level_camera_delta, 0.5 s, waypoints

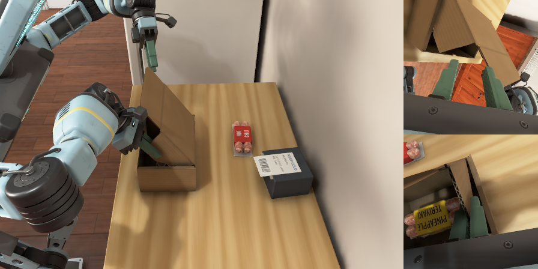R -115 686 711, 63 78 1, -10 9 -99, 2. L -138 569 947, 19 66 -72, 21 -75 -63, 36. Base. Camera 1623, 0 66 75, 100 0 0

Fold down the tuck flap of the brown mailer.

R500501500501500501498 L508494486460492537500 B500500500
